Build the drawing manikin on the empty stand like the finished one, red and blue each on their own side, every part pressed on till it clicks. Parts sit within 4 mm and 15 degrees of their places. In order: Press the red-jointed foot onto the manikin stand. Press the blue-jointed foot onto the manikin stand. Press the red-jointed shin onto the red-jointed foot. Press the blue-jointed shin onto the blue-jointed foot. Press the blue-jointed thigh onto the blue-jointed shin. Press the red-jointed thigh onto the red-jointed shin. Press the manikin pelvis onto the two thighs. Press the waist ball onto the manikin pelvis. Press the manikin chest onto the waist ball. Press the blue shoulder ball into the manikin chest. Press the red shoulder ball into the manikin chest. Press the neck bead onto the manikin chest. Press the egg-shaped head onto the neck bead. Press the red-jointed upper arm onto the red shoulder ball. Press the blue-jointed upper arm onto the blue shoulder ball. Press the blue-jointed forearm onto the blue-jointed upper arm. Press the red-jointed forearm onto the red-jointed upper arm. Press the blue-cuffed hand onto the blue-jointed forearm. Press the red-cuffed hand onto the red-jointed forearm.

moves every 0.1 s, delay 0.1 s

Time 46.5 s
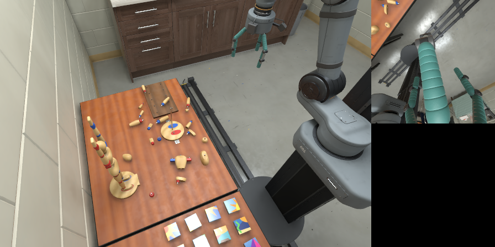C552 R573643451500600500464500593128e601552402

hold
B500496500
B500487500
B500473500
B500460500
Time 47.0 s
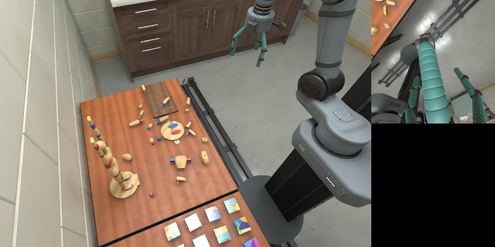C552 R572643455500600501464500593128e599552407

B500450500
B500442499
B500437499
B500436500
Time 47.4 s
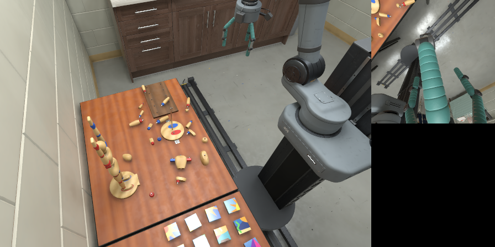C552 R563643478500600500464500593128e591552429

B500439500
B500444500
B500452500
B500462500
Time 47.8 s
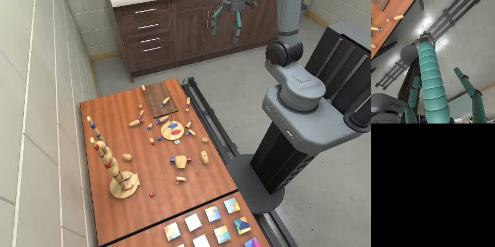C552 R554643502500600500464500593128e582552452

B500474500
B500488500
hold
hold
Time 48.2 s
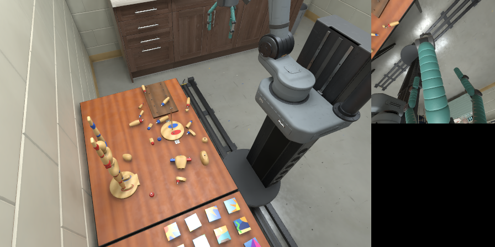C552 R551643508501600500464501593128e579552459

hold
hold
hold
hold
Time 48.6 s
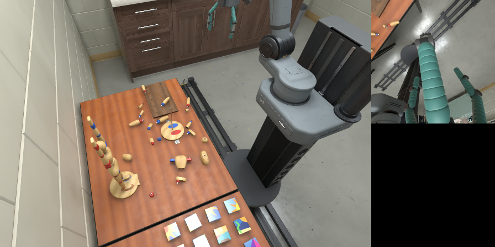C552 R552643508500600500464500593128e579552459

hold
R500501500
R500505500e500505500
R500511500e500512500
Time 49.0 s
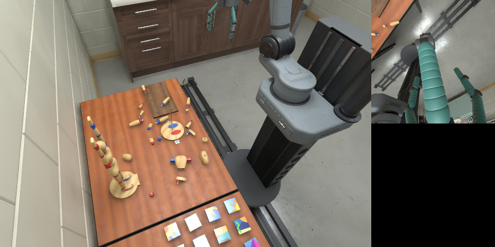C552 R552644508500600500464500593128e579553459

R500518500e500518500
R500523500e500521501
R500526500e499522501
R500525500e499522501
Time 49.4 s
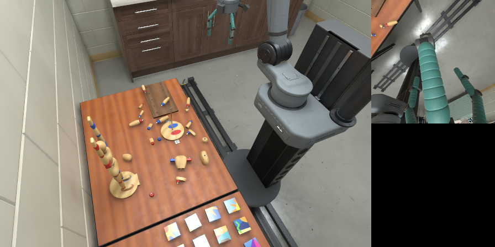C552 R552654508500600500464500593128e579561459

R500522500e500521500
R500520500e500521500
R500520500e500521500
R500521500e500521500
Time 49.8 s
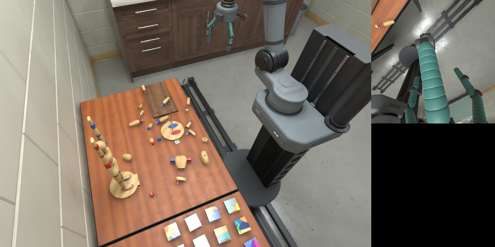C552 R552663508500600500464500593128e579571459

R500522500e500521500
R500521500e500521500
R500520500e500521500
R500519500e500521499
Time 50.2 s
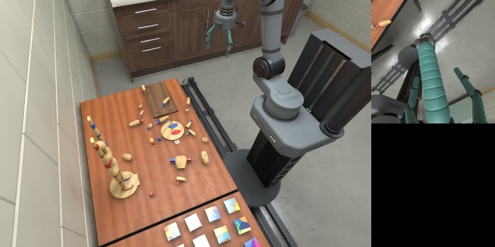C552 R552672508500600500464500593128e579580459

R500516500e501521499
R500509500e501515499
hold
hold
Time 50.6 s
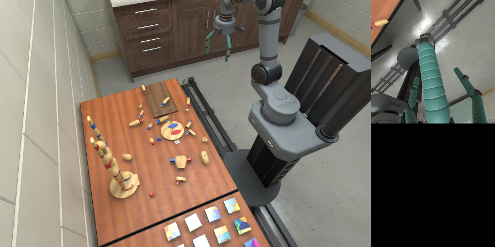C552 R552677508500600500464500593128e579586459

hold
hold
hold
R495500493500501500460
R488500485500502500460
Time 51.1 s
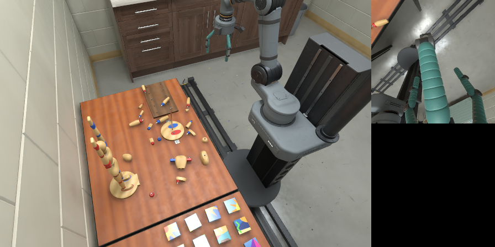C552 R552677508500600500465500594128e579585458

R478500472501503500460
R470500461501504499460
R467500452501504499464
R466502449501504500500
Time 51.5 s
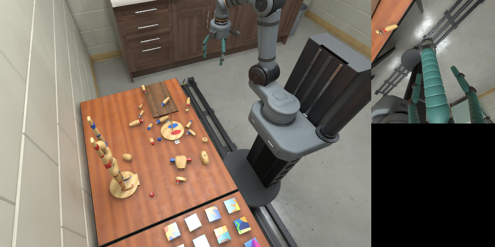C552 R541676494501600501469499595101e575583448

R467503447501505500500
R469504446500505500500
R470505445500505500500
R471506444501505501500
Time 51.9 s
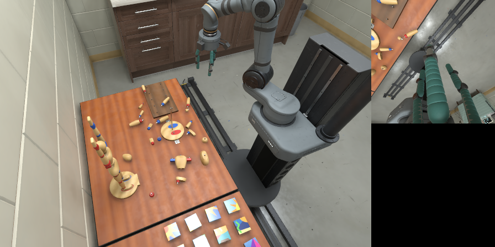C552 R527678472501600503476497597079e570582436

R472507444501506501500
R474508443500506501500
R476509444500505502500
R478510443500505502500
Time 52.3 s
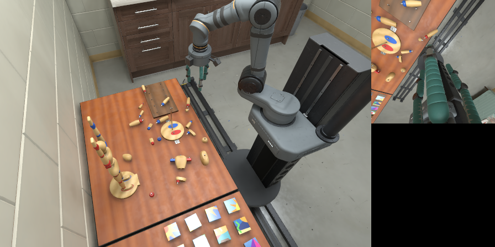C552 R515681447501600505484495599079e564582425

R480512442500505502500
R481513441500505502500
R482513441499505502500
R485514441499505502500
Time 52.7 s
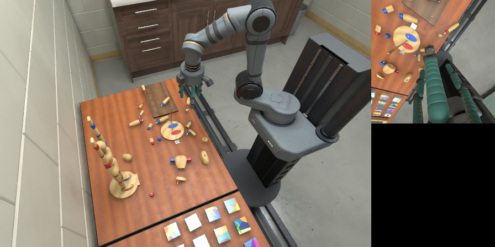C552 R506686422498600506492493599079e556582413

R487515442499505502500
R488515441499505503500
R489516440499505503500
R491517441498505503500
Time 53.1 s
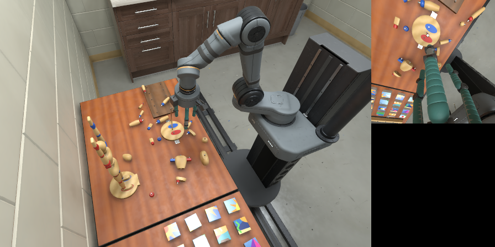C552 R500693397496600506499493600079e547584399

R493518441498505502500
R494519441498505502500
R496520441498504503500
R498521441497504503500
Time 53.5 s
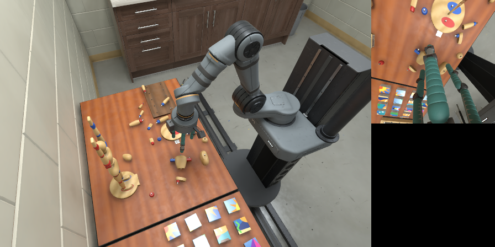C552 R497701371494600506507495600079e539587382

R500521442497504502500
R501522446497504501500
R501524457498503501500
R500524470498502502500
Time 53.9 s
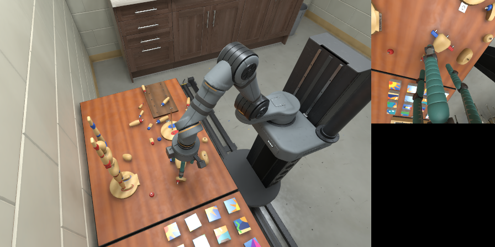C552 R497711347492600503513498599079e534593365

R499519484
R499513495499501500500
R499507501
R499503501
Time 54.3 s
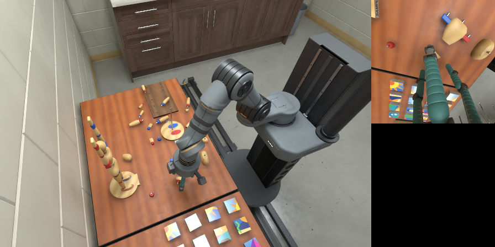C552 R496718341491600503515499599079e531597360

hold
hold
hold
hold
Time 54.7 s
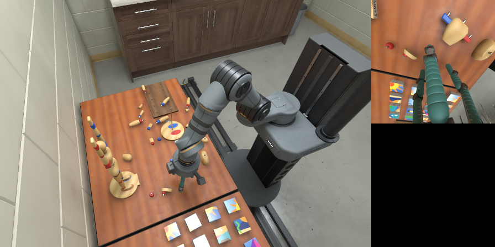C552 R496719341491600502515499599079e531597360

R495497495500499500500
R488495489500498500500
R478492480501496500500
R471490474501495500500
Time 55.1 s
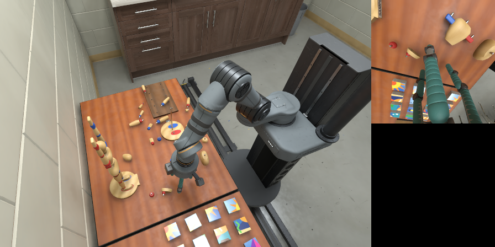C552 R493717338491600502513499599079e529599358

R472496476500495500500
R478504482500496501500
R487508490500498501500
R495509496
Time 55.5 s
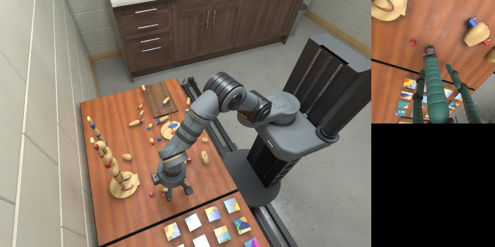C552 R482716329491600503506498600079e525605353

R498506500
R499503500
hold
hold
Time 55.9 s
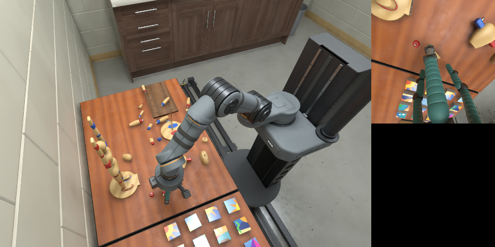C552 R481719329491600503506498600079e524606353

hold
R498505500499500500500
R496511500498500500500
R495517500
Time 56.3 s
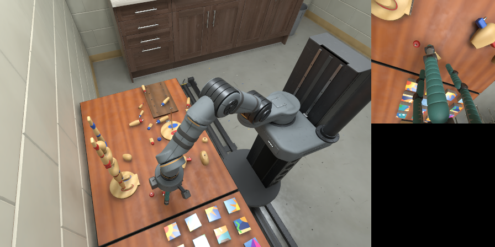C552 R480721329491600501506499600079e523607353

R495518500499500501500
R497514500
R499508500
R500504500
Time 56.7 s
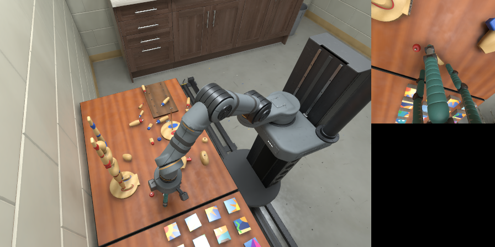C552 R479727329490599501506500600079e520611352

hold
hold
R500500500500500500469
hold
hold
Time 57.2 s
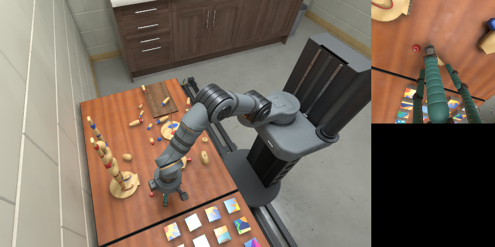C552 R479727329490600501506500600076e520611352

hold
hold
hold
hold
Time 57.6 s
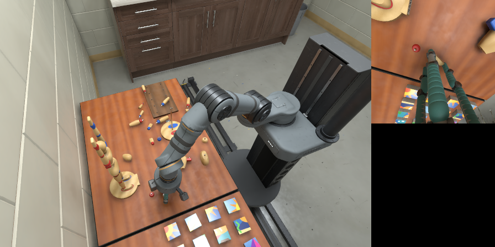C552 R479727329490600501506500600051e520611352

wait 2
R500501499500500500506
R500499499
R500497499
R500491500
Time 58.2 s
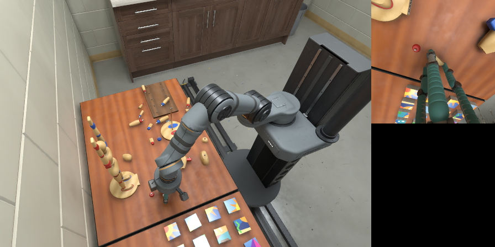C552 R479727328490599501506500600051e520611352

R500484501
R500480504499499497500
R499480508499495492500
R499485513497491487500
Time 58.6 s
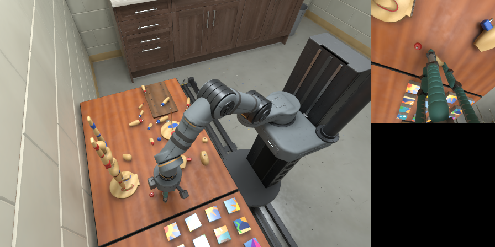C552 R479720329493600500505501600051e521607355

R498493518493487482500
R498499521487484480500
R498502521481482481500
R497502521476483485500
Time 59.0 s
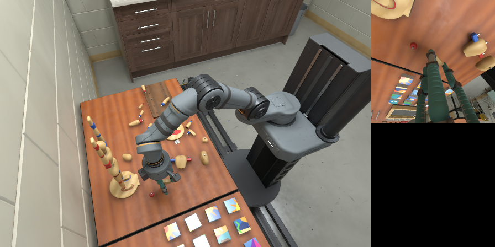C552 R479717337519597488486515598051e509615368

R497501520472485490500
R497501518470488495500
R496501517469490499500
R496503515471492502500
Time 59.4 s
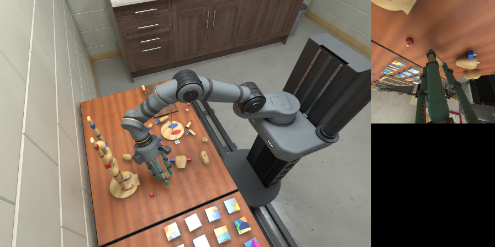C552 R478717345536583457470554579051e499625389

R497506512475494505500
R498509508483496505500
R499512505491498503500
R500512502
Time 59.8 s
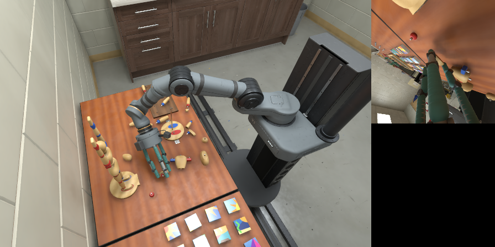C552 R476720350536567435461574555051e495634400

R500510500499500500500
R500506500500500500500
R500504500
R500503500
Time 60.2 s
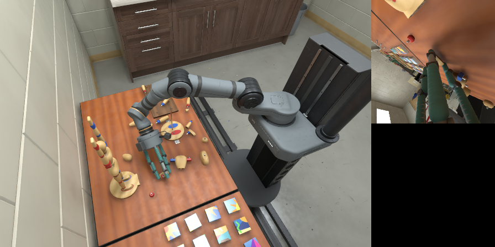C552 R476724350536566434461575554051e494636400

hold
hold
R500501500500500500523
hold
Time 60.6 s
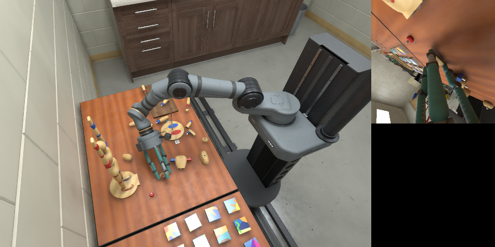C552 R476724350536566434461575554052e494637400

hold
hold
hold
hold
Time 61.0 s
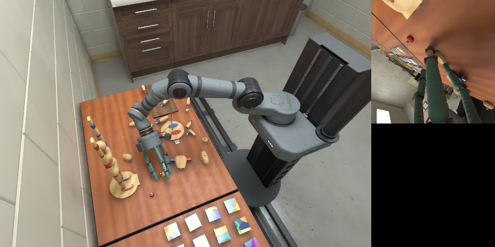C552 R477724350536566434461575554072e494637400

R499499501
R498497503
R496493507
R494487511
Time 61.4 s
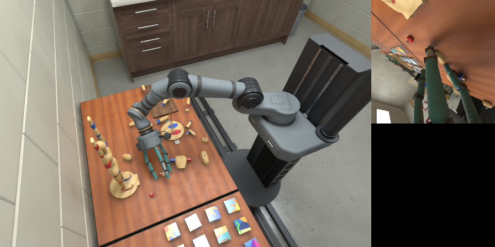C552 R476723351536566434461575554074e494636401

R493483512501497502500
R494482511503492505500
R497486506505485508500
R500492501507478511500
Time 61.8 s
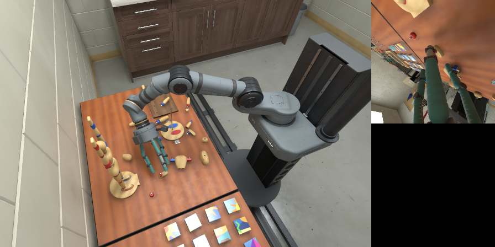C552 R473716356538572441450569552074e495633401

R502496497508473513500
R502497495508471514500
R503498494507470514500
R502499495506469514500
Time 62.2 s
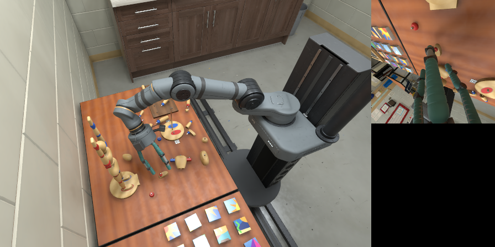C552 R474714355541585467420551531074e497630389

R502499495506469514500
R501498495506469513500
R501497495505469513500
R501498495505469512500
